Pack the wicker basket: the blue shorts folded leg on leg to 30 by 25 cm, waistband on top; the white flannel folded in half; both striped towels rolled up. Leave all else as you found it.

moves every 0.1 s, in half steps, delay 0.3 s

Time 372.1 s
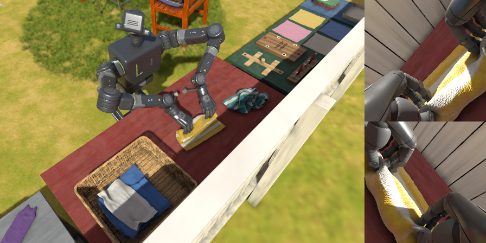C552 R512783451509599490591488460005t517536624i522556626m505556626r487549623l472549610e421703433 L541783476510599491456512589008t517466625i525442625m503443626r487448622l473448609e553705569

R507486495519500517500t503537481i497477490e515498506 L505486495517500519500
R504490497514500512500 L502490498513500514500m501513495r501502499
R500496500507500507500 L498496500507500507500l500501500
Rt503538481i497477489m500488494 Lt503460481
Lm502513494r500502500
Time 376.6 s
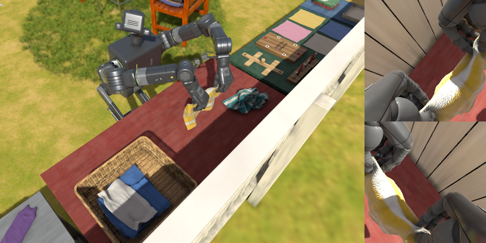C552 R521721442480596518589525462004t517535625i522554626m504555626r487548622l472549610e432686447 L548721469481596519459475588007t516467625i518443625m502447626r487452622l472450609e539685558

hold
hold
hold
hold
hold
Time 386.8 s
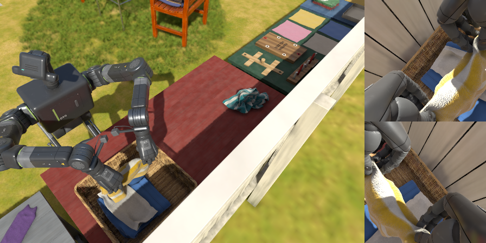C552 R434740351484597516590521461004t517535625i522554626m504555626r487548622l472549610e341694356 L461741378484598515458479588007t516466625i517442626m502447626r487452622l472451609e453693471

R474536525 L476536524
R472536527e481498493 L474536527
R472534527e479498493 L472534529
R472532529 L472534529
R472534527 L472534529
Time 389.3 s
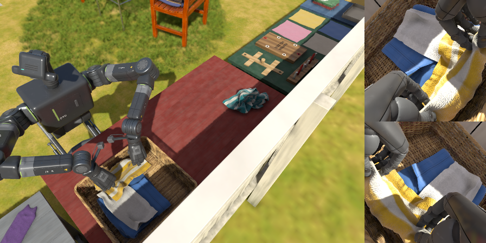C552 R417772367473593526586535464004t517535625i522554626m504555626r487548622l472549610e331702349 L443775395473593526461465585007t518467626i520443626m502447626r487452622l472451609e460701480

R530518471524500522500t503539480 L530518471522500523500
R526522473522500521500 L526520473522500521500
R521524478515500518500 L521522480517500517500
R514518486510500512500 L514518486512500512500
R507508493 L507508493507500507500
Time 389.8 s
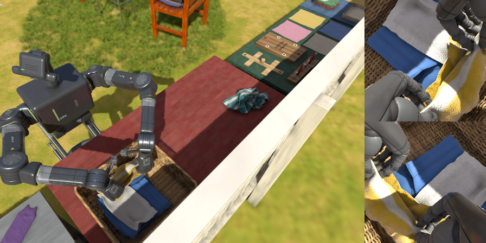C552 R424775360456579543577558473004t517535625i522553626m504554625r487548622l472549610e346711352 L450778388456579543470442576006t519468626i522445625m504448625r487452622l472451609e458711466

R500502500502500502500
hold
L498498502
hold
hold
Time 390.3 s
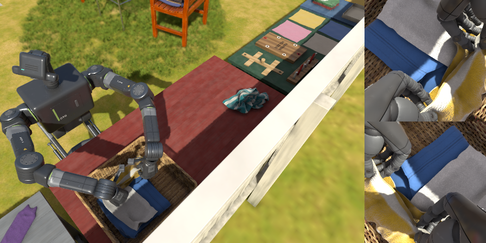C552 R426778358450572548573565478004t517535625i522553626m504554625r487548622l472549610e356718356 L452781386450572549475434571006t519468626i522445625m504448625r487452622l472451609e454719456

L500498502
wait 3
R502492498498500498500t502535484i497482492m501492496r500502500l499502500 L500492500498500498500t501462483i498516493m500508496r500498501l499497500
R503484495495500497500t499514494i498500498m500506499r499511501l497514502 L504486497495500497500t498483493i498500498m500494499r500491501l497489502
R507476493490500491500t498488500i499517501m500515500r499530502l498527501 L507476493490500491500t496509499i499484500m500482500r499474501l498476502
R505472495486500486500t498477500i500529500m500519500r499528500l500526500 L507472493486500486500t496519499i499480500m501478500r500472501l501471499e504470513
R505468495483500481500t499474500i500524499m501517500r501519498l502515499 L505468495483500481500t496524499i499478499m501483499r501481499
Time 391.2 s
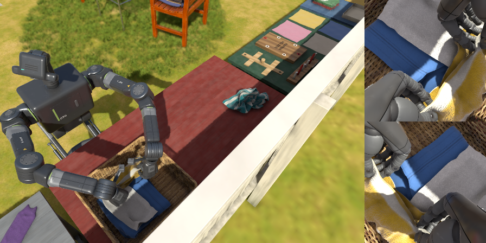C552 R427777357451573548573564477005t517535625i521555626m504556625r487551622l471553610e356718356 L453780386451573547474436572008t519467626i523443625m503446625r487449622l471447610e454718457

R501468496480500479500t499486499i500512498m500513500r501508498l502509498e465460488 L502468498480500479500t498515499i499486499m500487499r501491498
R500464500478500477500t500496499i500502499m500507500r501503499e462458488 L500464500478500477500t500505500i499495500m500494500r501496499l501496499
R496462503478500477500t500501500i500499500l501504499e456456489 L497462505478500477500t500499500i500501500
R495458505478500477500 L497458505478500477500
R493456505478500479500 L495456505478500477500i500501500r500499500
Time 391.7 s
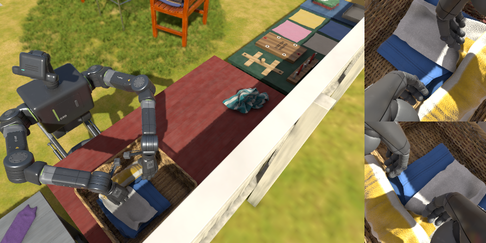C552 R429771356463586536582549469054t515512624i521581625m504580625r487581622l472581609e349709354 L454774384463585536466451580055t514489624i521417625m504420625r488421622l472418609e456709464

R495452505478500477500 L495452505478500477500
R495454507478500479500 L493454507478500479500
R493454507483500481500 L493454507481500483500
R495454507485500484500 L495454505483500485500e494466527
R495454505487500486500 L495456505488500488500e491468520
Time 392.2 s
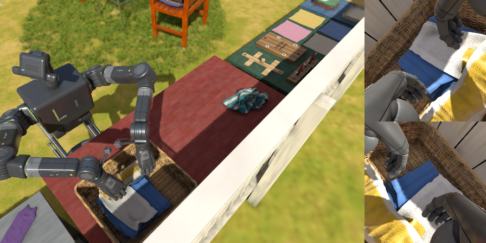C552 R429762356478595521588529462053t515513624i521581625m504581625r487581622l472583609e340701352 L454765384479595522459471587053t515487624i521419625m504419625r488419622l472417609e458701472

R493456507488500488500 L493456507488500488500
R489456508488500488500 L491456510488500488500
R489454510488500488500e477468510 L491452510488500488500
R489454510488500488500 L489454510488500488500
R489458510488500490500 L489458510490500489500
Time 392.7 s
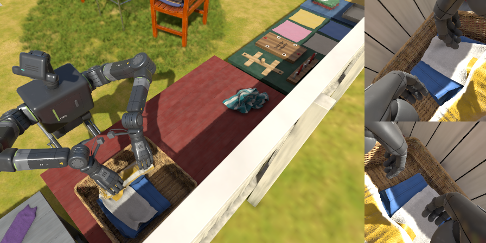C552 R428752357490599510591513460053t515513624i521581625m504581625r487581622l472583609e332694352 L454755385490599509457487589053t515487624i521419625m504419625r488419622l472417609e456693479

R491468508490500491500 L491468510492500491500
R495476507 L495476505495500493500
R497486505497500496500 L496488503
L498492502
hold
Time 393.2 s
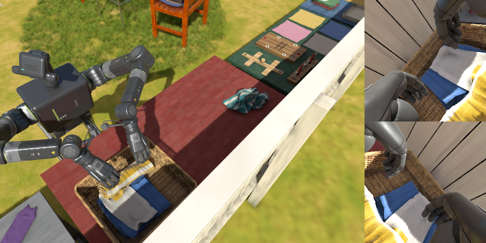C552 R426743358499600501591501459053t515513624i521581625m504581625r487581622l472583609e326687354 L452746386499600501456499590053t515487624i521419625m504419625r488419622l472417609e455687485

hold
hold
B500501500
B500505500
B499511500
B499517500
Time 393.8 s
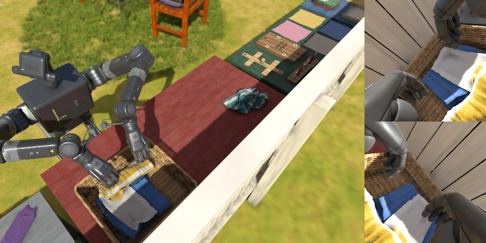C552 R426742358500600500591500459053t515513624i521581625m504581625r487581622l472583609e325687354 L452745386500600501456500590053t515487624i521419625m504419625r488419622l472417609e454686486

L501498506498500500500 B499522500
L501498506 B499528500
B498533500
B498538500
B498543501
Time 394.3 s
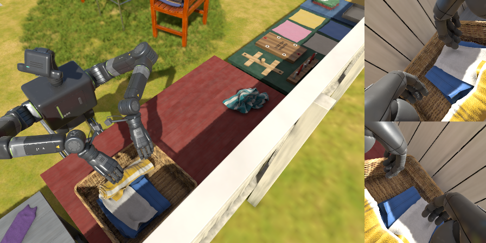C552 R431742364500600500591500459053t515513624i521581625m504581625r487581622l472583609e330687359 L457745392500600500456500590053t515487624i521419625m504419625r488419622l472417609e458686491

B497548501
B497552501
B497556500
B497560500
B497563500
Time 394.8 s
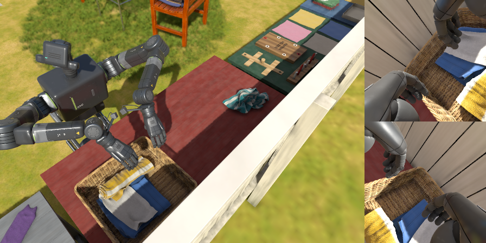C552 R445742380500600500591500459053t515513624i521581625m504581625r487581622l472583609e343687374 L471745408500600500456500590053t515487624i521419625m504419625r488419622l472417609e472686506

B497567501
B496570501
B496571500
B496573500
B496575500
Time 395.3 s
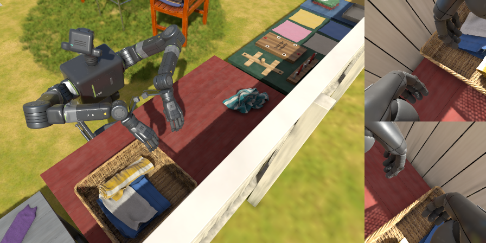C552 R469742407500600500591500460053t515513624i521581625m504581625r487581622l472583609e369687403 L495745435500600500456500590053t515487624i521419625m504419625r488419622l472417609e497686535

B496577501
B496576501
B496577501
B496577500
B496576500
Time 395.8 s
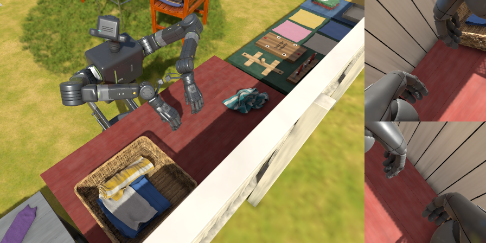C552 R495742436500600500592500460053t515513624i521581625m504581625r487581622l472583609e394687432 L520745464500600500455500590053t515487624i521419625m504419625r488419622l472417609e522686564

B496574500
B496572501
B496570501
B496569501
B497567500
